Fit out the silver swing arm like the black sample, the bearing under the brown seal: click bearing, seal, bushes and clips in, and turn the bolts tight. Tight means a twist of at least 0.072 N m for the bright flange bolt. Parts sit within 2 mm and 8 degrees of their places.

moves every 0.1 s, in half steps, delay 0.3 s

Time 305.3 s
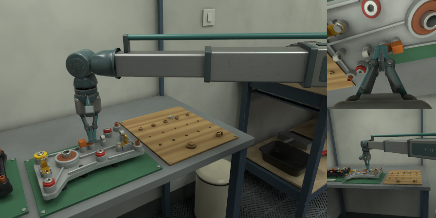C523 R443597428500600499403499475000e468540425

R499510506500662500500
R499510506502662500500
R499510506502654498500
R499510506500612498500
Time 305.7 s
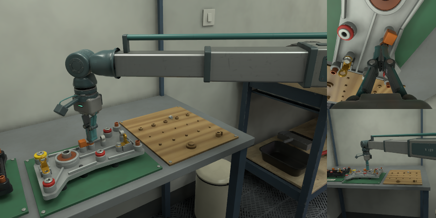C523 R443597428500600499420500559000e467540425

R499510506500564498500
hold
hold
hold
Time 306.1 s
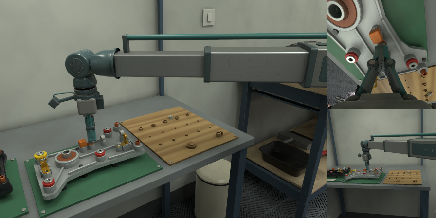C523 R443598428500600499482501598000e467540425

hold
R499504506
R499500506502494500500
R499500506502454500500
R500500502500406500500
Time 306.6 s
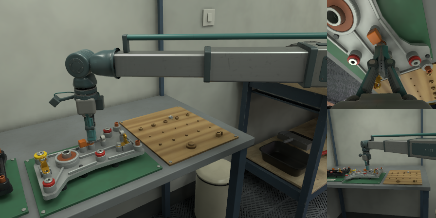C523 R443598428500600499488501599000e467540425

R500500500500368500500
R500500500500350500500
R500500500500342500500
R500500500500342500500
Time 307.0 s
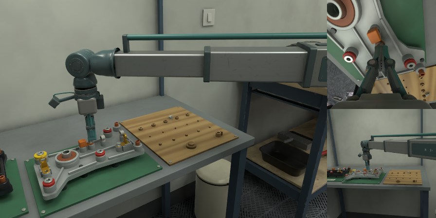C523 R443598429500600500460500591000e467540426

R500500500500342500500
R500500500500342500500
R500500500500340500500
R500500500500340500500
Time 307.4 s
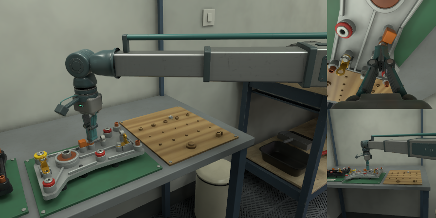C523 R443598429500600500408500538000e467540425

R500500500500340500500
R500500500500342500500
R500500500500342500500
R500500500500342500500
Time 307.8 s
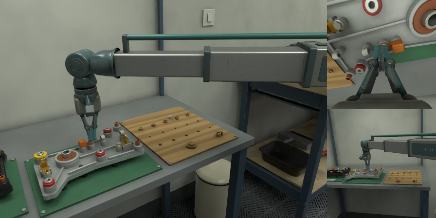C523 R443597429500600500418500443000e467540425

R500500500500342500500
R500500500500342500500
R500500500500340500500
R500500500500340500500
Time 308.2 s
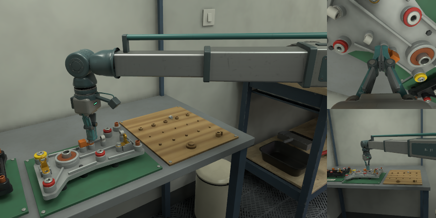C523 R443597429500600500482500402000e467540425

R500500500500340500500
R500500500500342500500
R500500500500342500500
R500500500500342500500
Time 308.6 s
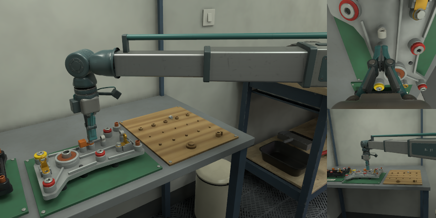C523 R443597429500600500565500424000e467540425

R500500500500342500500
R500500500500342502500
R500500500500340502500
R500500500500348500500
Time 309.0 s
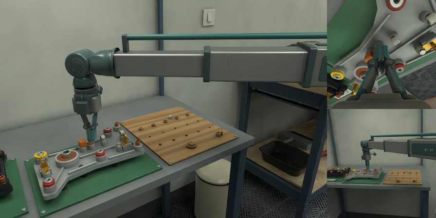C523 R443597429500600500599500514000e467540425

R500506500500390500500
R500510500500448500500
R500510500500526500500
R500510498500590500500
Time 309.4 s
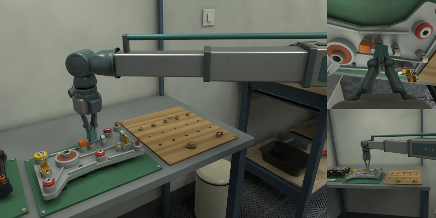C523 R443597429500600500561500579000e468540425

R500510498500634500500
R500510500500652500500
R498510502500660500500
R498510504500662498500
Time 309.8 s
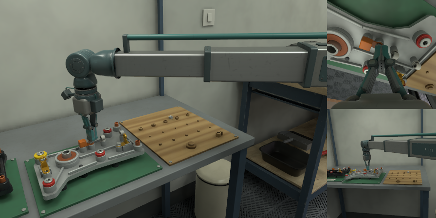C523 R443598429500600500556500583000e467541425

R497510506500662498500
R499510506500662498500
R499510506500662500500
R499510506500662500500
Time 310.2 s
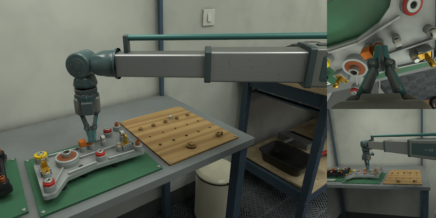C523 R443598428499600500599501512000e468541425

R499510506500662498500
R499510506500662498500
R499510506500662498500
R499510506500662498500
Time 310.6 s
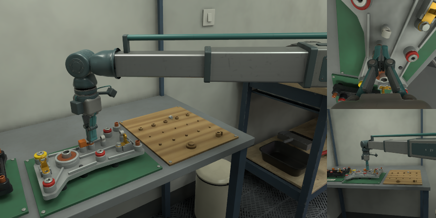C523 R443598428499600499572500431000e468541425

R499510506500662498500
R499510506500662498500
R499510506500662498500
R499510506502662498500
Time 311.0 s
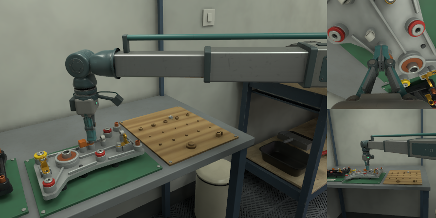C523 R443598428500600499491499400000e467541425

R499510506502662498500
R499510506502662498500
R499510506500662500500
R499510508500662500500
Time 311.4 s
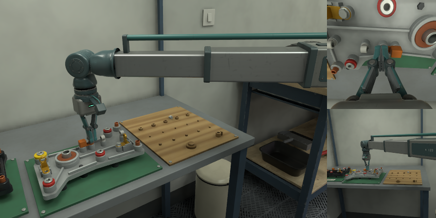C523 R443598428500600499417499444000e467541425

R499510506500662500500
R499510506500662498500
R499510506500662498500
R499510506500654498500
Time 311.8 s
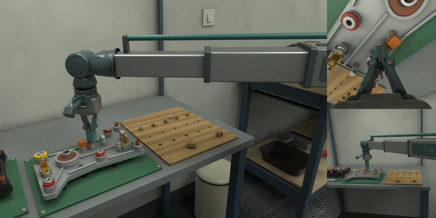C523 R443598428499600499408500540000e467541425

R501510506502612498500
R501510506502564500500
hold
hold
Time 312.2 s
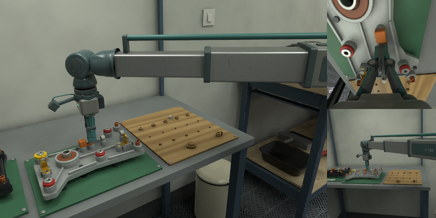C523 R443598428500600499462501593000e467541425

R499510506500506498500
R499510506500504498500
hold
hold
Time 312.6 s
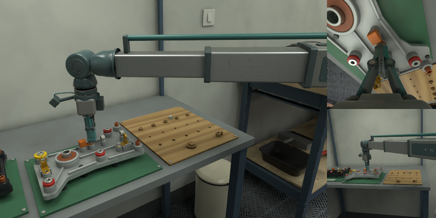C523 R443598428499600500488500599000e468541425

R499506506
R499500506502494500500
R499500506502452500500
R500500504500404500500
R500500500500366500500
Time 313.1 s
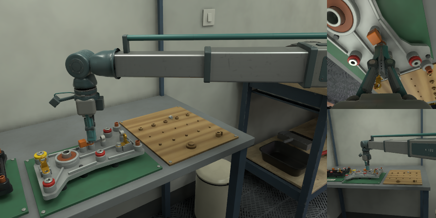C523 R443598428500600499489501599000e467541425

R500500500500350500500
R500500500502344500500
R500500500502342500500
R500500500500342500500
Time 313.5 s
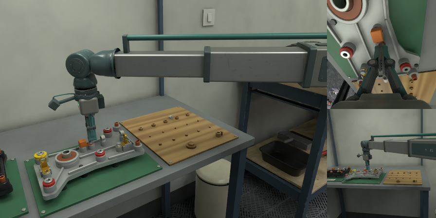C523 R443598429500600500441500581000e467541426

R500500500500342500500
R500500500500342500500
R500500500500340500500
R500500500500340500500
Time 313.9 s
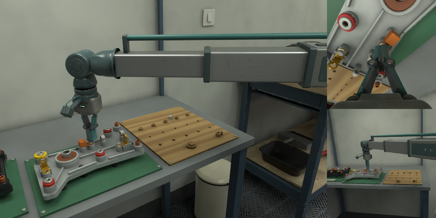C523 R443598429500600500401500517000e467541425

R500500500500340500500
R500500500500342500500
R500500500502342500500
R500500500502342500500
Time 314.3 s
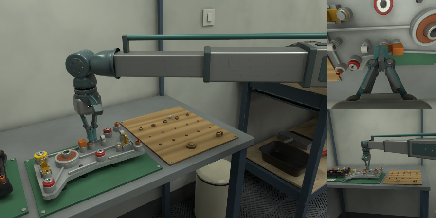C523 R443598429500600500425500434000e467540425

R500500500500342500500
R500500500500340500500
R500500500500340500500
R500500500500340500500
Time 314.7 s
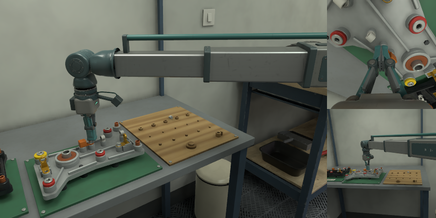C523 R443598429500600500504500400000e467540425

R500500500500342500500
R500500500500342500500
R500500500500342500500
R500500500500342500500
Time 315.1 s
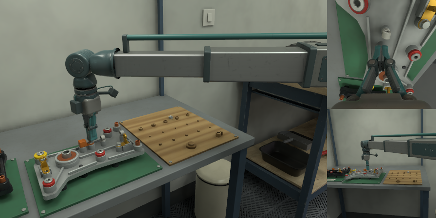C523 R443598429500600500587500450000e467540425

R500500500500342500500
R500500500500342500500
R500502500500348500500
R500506500500390500500
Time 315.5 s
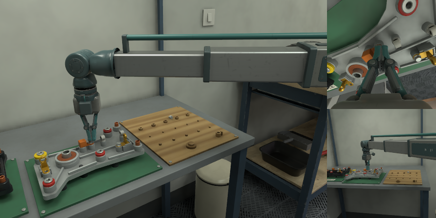C523 R442598429500600500593500536000e467540425

R500510500500446502500
R500510498500522500500
R502510498500586500500
R502510498500626500500
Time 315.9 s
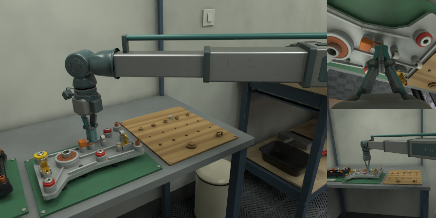C523 R442598429500600500547500588000e467541425

R500510500500646500500
R500510502500652500500
R498510504500654500500
R497512506500654498500
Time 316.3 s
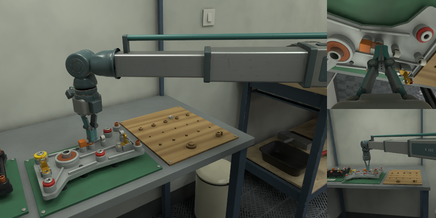C523 R443598429500600500570500572000e467541425

R497512506500654498500
R499512506500654498500
R499512506500654500500
R499512508500654500500
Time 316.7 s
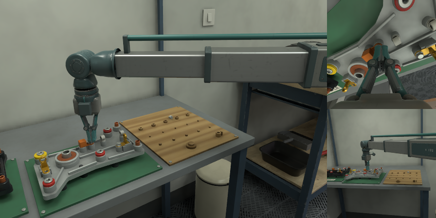C523 R443598428499600500600501497000e468541425

R499512508500654500500
R499512506500654498500
R500512504500646498500
R500512504500606498500
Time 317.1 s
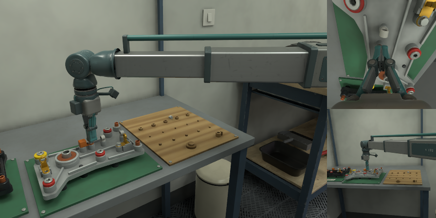C523 R443598428499600500564500423000e468541425

R498512502500560500500
R498512502500526500500
hold
hold
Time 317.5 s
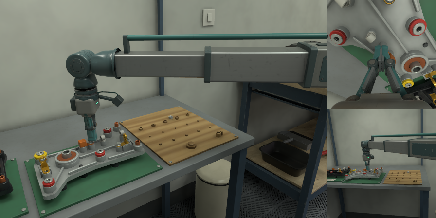C523 R443598429500600500487500401000e467541425

hold
R498504502
R498496502500494500500
R498494502502454500500
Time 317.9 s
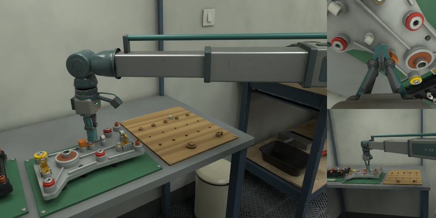C523 R443598429500600500480500402000e468541425

R498494500502406500500
R500496500500368500500
R500500500500352500521
R500502500500346500500
R500500500500352500500
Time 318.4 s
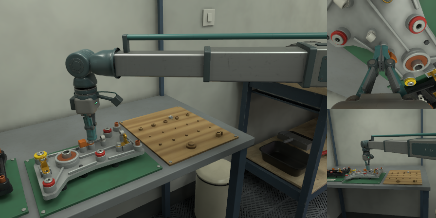C523 R443597429500600500501500400000e468540425

R498500502500392500500
R496500504500440500500
R496506504
R498512502
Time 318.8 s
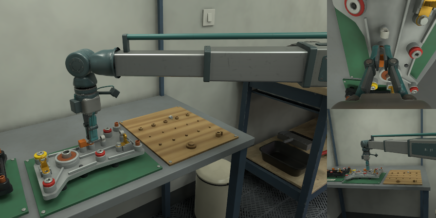C523 R443597429500600500575500434013e467540425

R498514500
R498512500500500500487
R500508500
R500504500
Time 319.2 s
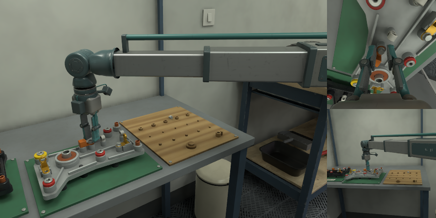C523 R442598429500600500590500456021e467541426

hold
hold
hold
R500504500500502500496
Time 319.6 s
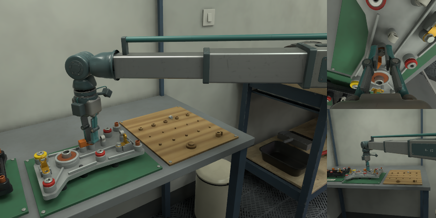C523 R442599429500600500590500456012e467542426

R500504500500512500500
R502504498500526500500
R502504498500546500500
R502504498500556500500
R502504498500548500500
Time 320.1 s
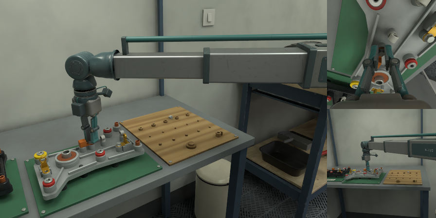C523 R442599429500600500589500455011e467542426

hold
hold
hold
hold
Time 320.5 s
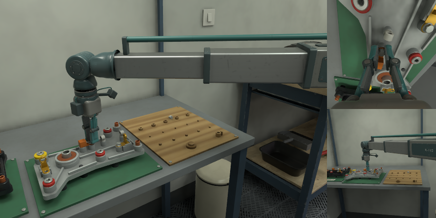C523 R442599429499600500575500434012e467542426

hold
R500504498500526498500
R502504498500548498500
R502504496500568500500
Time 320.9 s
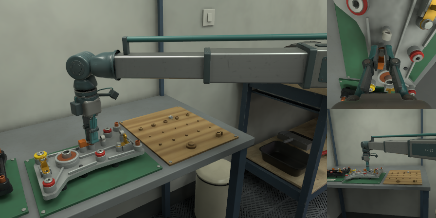C523 R442599429499600500572500431012e467542426

R502504496500572500500
R500504496500556500500
R500504498
hold
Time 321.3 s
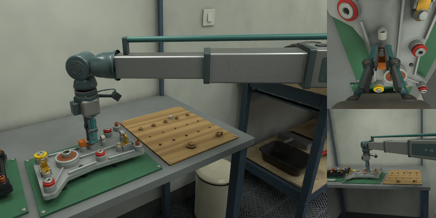C523 R443599429500600500553500415013e467542425

hold
hold
hold
R500504498500522500500
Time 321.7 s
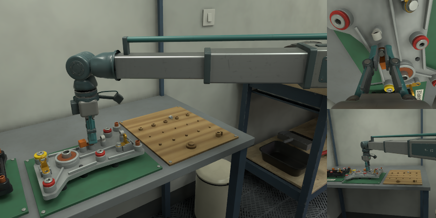C523 R443599429500600500536500407012e468542425

R500504498500544500500
R500504496500556500500
R500504498500556500500
R500504498498540500500
